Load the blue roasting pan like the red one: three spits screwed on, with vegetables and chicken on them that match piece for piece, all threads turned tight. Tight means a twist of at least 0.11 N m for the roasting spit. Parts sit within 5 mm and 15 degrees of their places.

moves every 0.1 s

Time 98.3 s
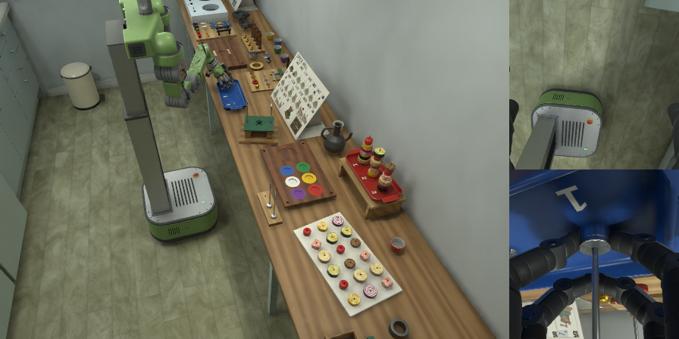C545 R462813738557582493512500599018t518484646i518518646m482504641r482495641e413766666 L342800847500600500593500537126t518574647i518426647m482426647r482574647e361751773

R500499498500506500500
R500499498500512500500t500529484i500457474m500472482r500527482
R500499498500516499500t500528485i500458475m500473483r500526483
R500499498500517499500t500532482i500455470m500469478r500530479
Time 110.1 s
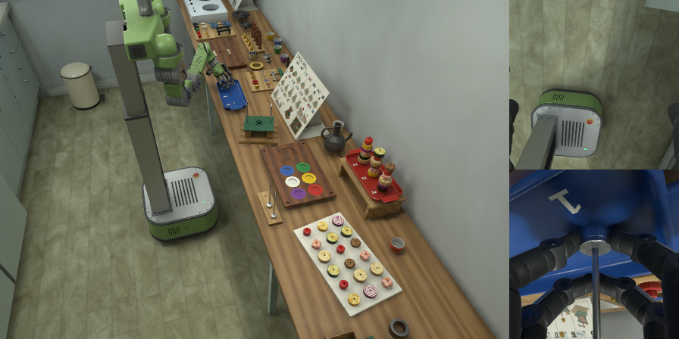C545 R462813738555582486524500597017t519485645i518517646m482505641r482495641e414766670 L341800847500600500593500537126t518574647i518426647m482426647r482574647e361751773

R501499499500508500500
R501499498500512500500
R501499498500513500500
R501499498500510500500
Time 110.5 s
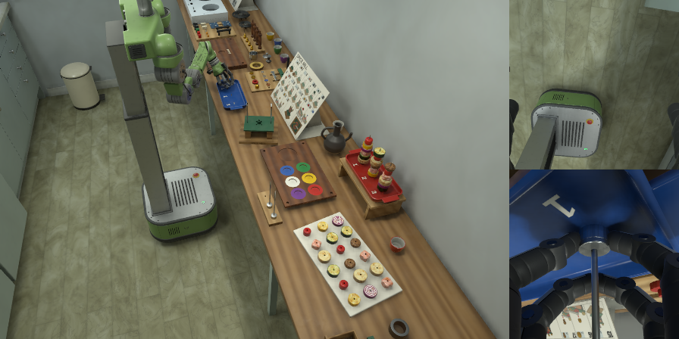C545 R461813738553582479538500592016t518484645i518516645m482505641r482495641e415762675 L341800847500600500593500537126t518574647i518426647m482426647r482574647e361751773

hold
hold
R500499498500500500500
hold
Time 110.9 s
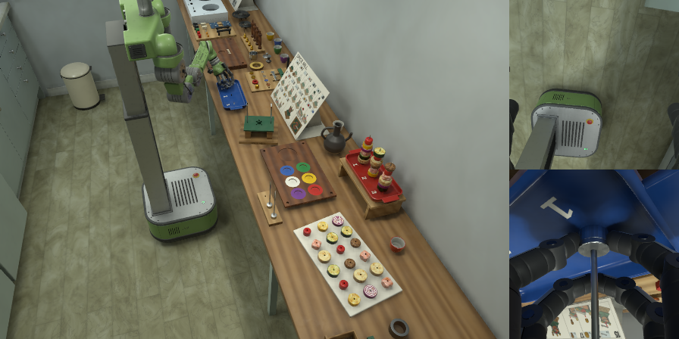C545 R462813738552582477541500591016t518484645i518516645m482505641r482495641e415762675 L342800847500600500593500537126t518574647i518426647m482426647r482574647e361751773

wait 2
Rt500530483i500458474m500470479r500530479
Rt500514494i500480492m500486493r500514493
Rt500499500i500500501m500501500r500499500
Rt500499500i500501500m500502500r500498500
